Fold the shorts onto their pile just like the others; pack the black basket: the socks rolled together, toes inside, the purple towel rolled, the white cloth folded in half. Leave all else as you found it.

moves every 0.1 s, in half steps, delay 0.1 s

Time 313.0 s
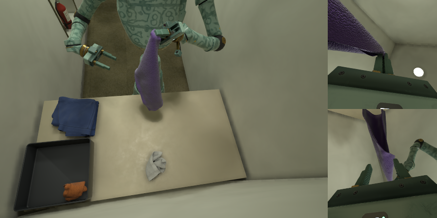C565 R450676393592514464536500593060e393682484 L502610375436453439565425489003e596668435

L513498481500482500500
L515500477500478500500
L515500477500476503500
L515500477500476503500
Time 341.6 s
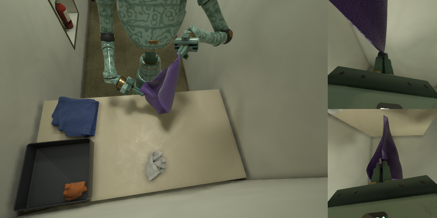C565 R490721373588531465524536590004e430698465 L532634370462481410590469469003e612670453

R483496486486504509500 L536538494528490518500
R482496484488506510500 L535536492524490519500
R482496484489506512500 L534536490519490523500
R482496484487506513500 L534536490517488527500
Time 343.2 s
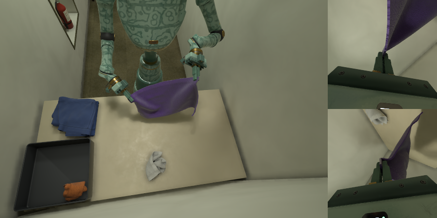C565 R476716359568541439518571568004e430698465 L557666364496516401587549505003e606681467

R493490485490506513500 L522536495517486527500
R496490485490506513500 L522536492516488526500
R499490486490506513500 L522534492514488527500
R500490487496506514500 L525534492514484527500
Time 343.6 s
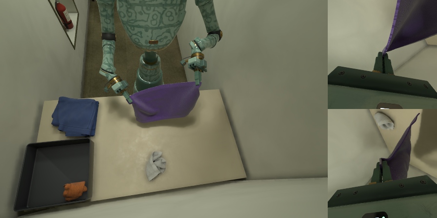C565 R474714356560543433513578562004e432698465 L562674362501528404574564519003e603683468

R500490487500506516500 L523534494513480525500
R500492487501506517500 L522532492510480525500e482512497
R500492487501504517500 L522532492510480525500
R500490487501504517500 L525532492510478525500
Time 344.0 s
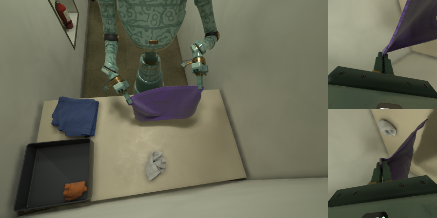C565 R474713353552549430507579561004e436698463 L567682360508537407557575534003e600686468

R500488487503506516500 L522532492510478525500
R500488487503506516500 L521532493510480525500
R500486487501506517500 L521532493511480522500
R500488487501506517500 L521530493511480522500
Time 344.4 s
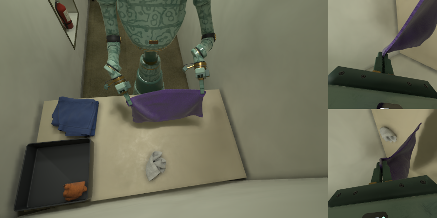C565 R474710350542557429498578562004e441698459 L572690358515547413533580549003e594689467

R499486486501506517500 L521530493510480525500
R499486486501506517500 L518530493510480525500
R499484486501506517500 L518530493510478525500
R500486487503504516500 L518530493510478525500
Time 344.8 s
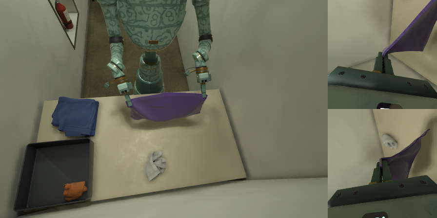C565 R474707347532562428492577563004e445697455 L576696357518556419513581558003e590690465

R499486486501504517500 L516530494510480525500e489500486
R499486486502506519500 L518528493510480525500
R500484487503506516500 L515526493511482522500
R499488493500504510500 L509516495506488513500
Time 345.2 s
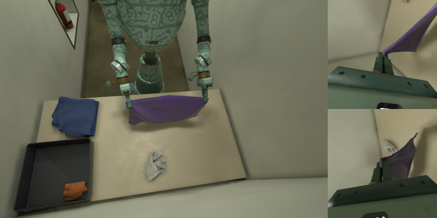C565 R474704344520567428484574565004e450695449 L580703355518566427486575565003e586691461

hold
R498498501500500500500
hold
hold
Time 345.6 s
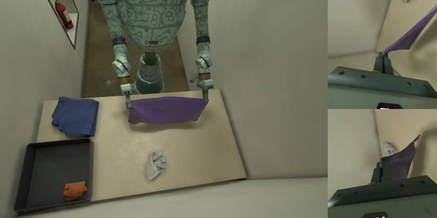C565 R474703343518567428483574565004e451695449 L580704355519567428484574565003e585691461

hold
hold
hold
hold
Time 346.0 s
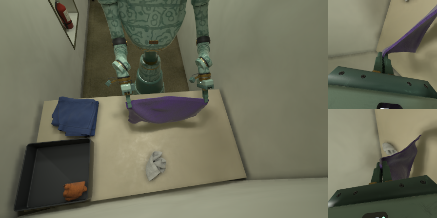C565 R474703343519567428483574565004e451695449 L580704355519567428484574565003e585691461

hold
hold
hold
hold
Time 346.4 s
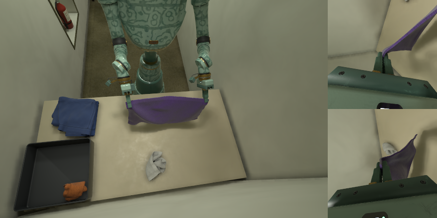C565 R474703343519567428483574565004e451695449 L580704355519567428484574565003e585691461

hold
hold
hold
hold
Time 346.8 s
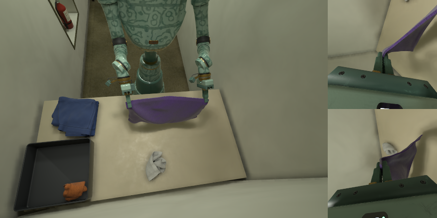C565 R474703343519567428483574565004e451695449 L580704355519567428484574565003e585691461

hold
hold
hold
hold
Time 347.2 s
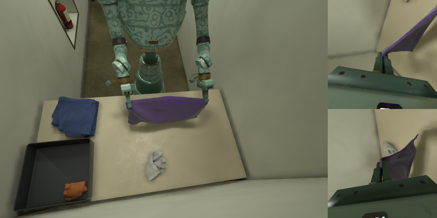C565 R474703343519567428483574565004e451695449 L580704355519567428484574565003e585691461

hold
hold
hold
hold
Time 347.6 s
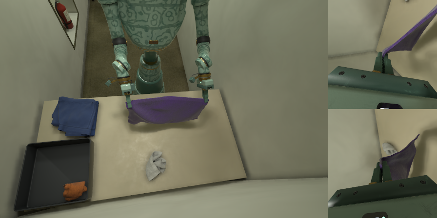C565 R474703343519567428483574565004e451695449 L580704355519567428484574565003e585691461

hold
hold
hold
hold
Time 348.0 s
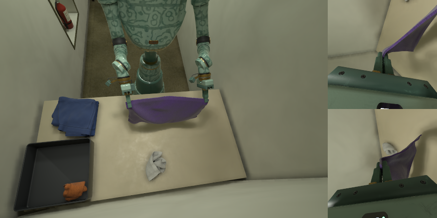C565 R474703343519567428483574565004e451695449 L580704355519567428484574565003e585691461

hold
hold
hold
hold
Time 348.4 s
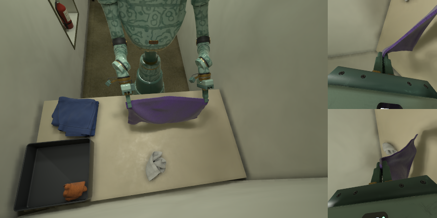C565 R474703343519567428483574565004e451695449 L580704355519567428484574565003e585691461

hold
hold
hold
hold
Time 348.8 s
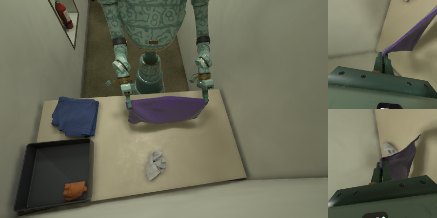C565 R474703343519567428483574565004e451695449 L580704355519567428484574565003e585691461

hold
hold
Re487500497
Re475500495
hold
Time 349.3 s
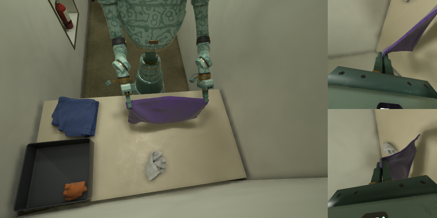C565 R474703343518567428483574565004e450695449 L580704355519567428484574565003e585691461

hold
hold
hold
B500506500
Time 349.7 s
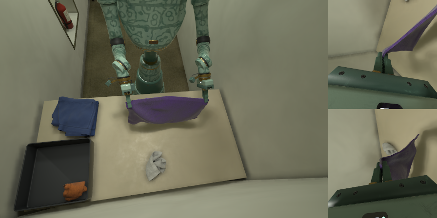C565 R474703343519567428483574565004e448695448 L580704355519567428484574565003e585691461

B500516500
L504500502500500503500 B500527500
B500535500
R510498502 B500539499
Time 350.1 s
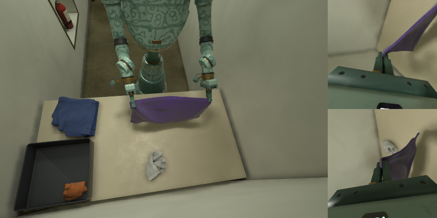C565 R484703344519567428483574565004e458695449 L590704356518567428483574565003e596691462

B500539499
B500535499
B500525500
B500513500
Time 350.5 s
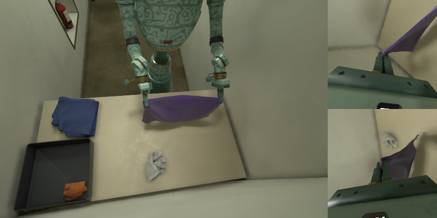C565 R498703346518567428483574565004e470695451 L604704357518567428483574565003e608691463

hold
hold
hold
hold
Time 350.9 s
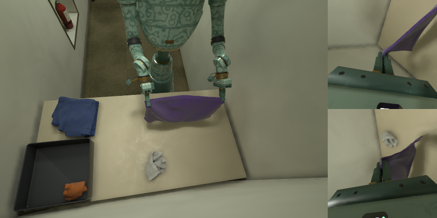C565 R498704346518567428484574565004e473695451 L605703358518567428483574565003e611691464

hold
hold
hold
hold
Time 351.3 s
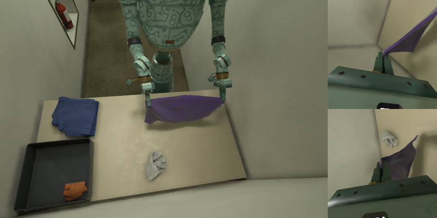C565 R499703346518567428483574565004e473695451 L606704358518567428483574565003e611691464

R500504500 L498502501
R501514502e500516500 L501514502e500516500
R501530502e500534500 L501532502e502534499
R498544501e500544500 L500546500e500544500
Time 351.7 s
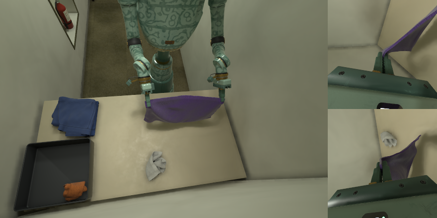C565 R499706346518567428483574565004e473696451 L606706358518567428483574565003e611692464

R499552498e497544503 L499552498e497546503
R500552500e498544501 L500550500e497544503
R501542502e500542500 L501540502e500542500
R500536503e502542499 L501536502e502540499
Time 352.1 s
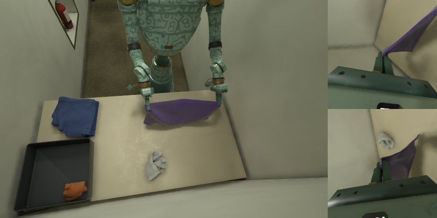C565 R499717346518567428484574565004e473706452 L606717358518567428483574565003e610702464

R498540501e502542499 L500538500e502542499
R500542500e500542500 L498540501e500542500
R500534500e502542499 L498534501e503540497
R498518501e503534495 L500520500e506532495
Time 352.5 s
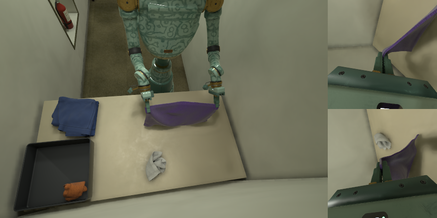C565 R499726346518567428484574565004e473715452 L606726358518567428483574565003e611711464

Le503516495
hold
hold
L500500503
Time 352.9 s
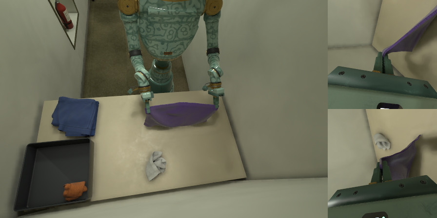C565 R499727346518567428484574565004e474719451 L606727357518567428483574565003e611715463

hold
hold
Re481500495
R501498502e450498487
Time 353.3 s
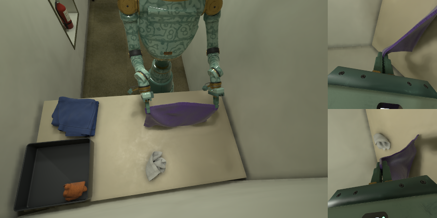C565 R499727346518567428484574565004e473719451 L606727358518567428483574565003e611715463

R500498500e431496479
Re428490476
Re427486475
R501500486e444478463 L501500486
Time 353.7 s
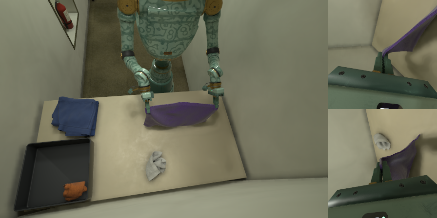C565 R499727346518567428484574565004e457717446 L606727358518567428483574565003e611715464

R504502448503502500500e484472440 L506500448504502502500
R505502418506502501500e517466426 L512500420507502502500
R505504418508502501500e528464433 L513504419507502502500e464476428
R503502435507502502500e527466444 L512504436506504501500e449482441
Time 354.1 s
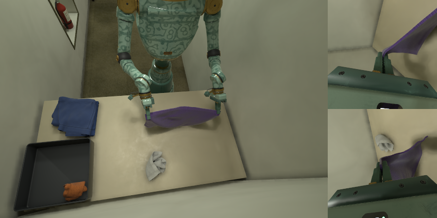C565 R500728332517570430484572568004e458710432 L608728343516570430483572568003e608710451

R500500453507504502500e523472455 L506502456506504501500e455484452
R502502467506504501500 L504502471506502501500e468484461
R502504477506502501500 L503504482508502501500e480486473
R501508492504502502500 L501508494e484494487
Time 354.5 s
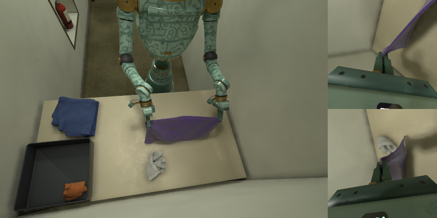C565 R500729324514573433485569571004e461706425 L609729336514573433485569571003e601708444

R499516511 L497518513503502500500e478510508
R496524529 L496526532e468524527
R494530544500500500500 L496530545e459532539
R495534551 L495534551e469532547
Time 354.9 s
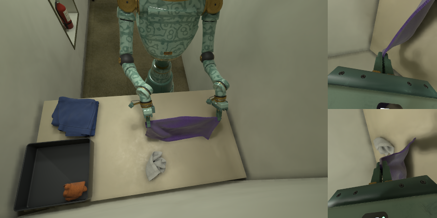C565 R500733327513574434485567572004e461707426 L608733340513574434485567573003e596709445

R494530549 L497532549499500498500
R495526548497502500500 L497526547496500498500
R495524548494502499500 L495524548494500499500
R495522548494502499500 L493522548
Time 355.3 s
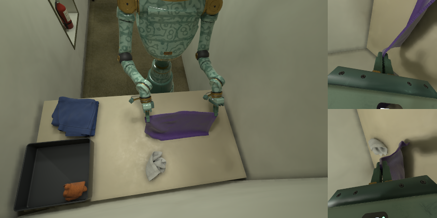C565 R499740338513573433486568572004e458713436 L607740350513573433486569571003e591716455

R494522546496502498500 L494524546497502500500
R494526546496502498500 L494526544496502498500
R494528544e479512543 L496528542494502499500
R496530542497500500500 L496530542
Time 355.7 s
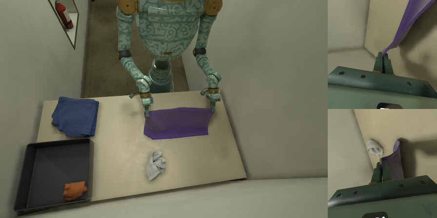C565 R497746349513570430488571569004e454718449 L606746361513570430487571569003e588721470

R496532539496500501500 L496532539497500500500
R496534539496500501500 L496536539497500500500e495508548
R496534539496500498500 L495536538497500500500
R496536539 L495536538497502500500
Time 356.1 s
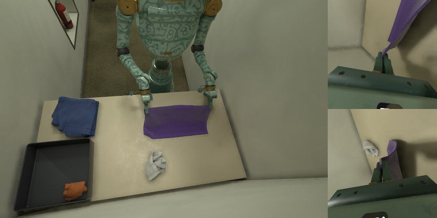C565 R497752356513568428487573567004e451719456 L605752369513569428488573567003e587722478

R495538538497502500500 L497536537496502498500e511502548
R495536538496502501500 L497536537496500498500e549500550
R496538539 L495538538497500500500e555496548
R496536539496500498500 L495536538496502501500e536494543
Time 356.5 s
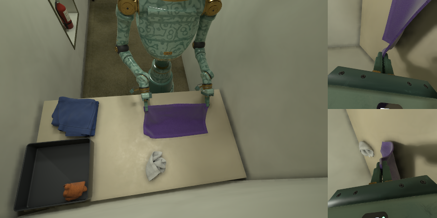C565 R496760364512567426488575566004e450721465 L604760377514567427489575566003e590723488

R493536539496500498500 L495536538e519494542
R493536539496502498500 L495536541497502500500e509496539
R496534539494502499500 L495534541496502498500e508494538
R496532539496502501500 L498534538494502499500e512492537
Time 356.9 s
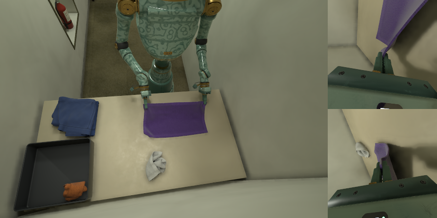C565 R495768373513564424490577563004e448721473 L603768385512565425489576564003e595722497

R495534541496502501500 L496534539494502499500e515492534
R495534541494504499500 L493534539494504499500e514492533
R495534541496504498500 L495534541494504499500e510492531
R495534541496504498500 L495534541494502499500e504492527
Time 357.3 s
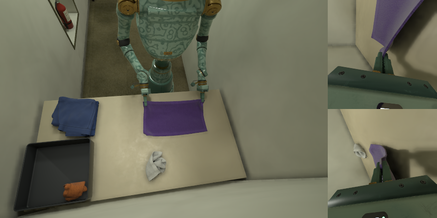C565 R494776381511561422491579561004e450721482 L602776394511562422491579561003e598720504

R495532541494504499500 L496532539496502498500e500492526
R495530541494502499500 L496530539496504498500e496492527
R496528542494502499500 L496528542494504499500e492494528
R494524544494502499500 L494526544494502499500e485494528
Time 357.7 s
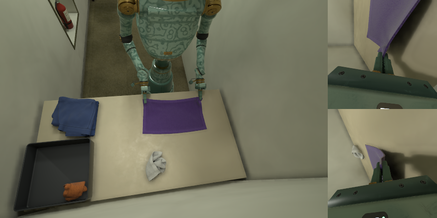C565 R492783391510558419493581558004e456720493 L601783404509558419493581558003e598718512

R494522546494502499500 L494524546494500499500e476492528
R494520546494502499500 L494522546494500499500
R494520546494500499500 L495520548496500498500
R496516542 L495516541497500500500
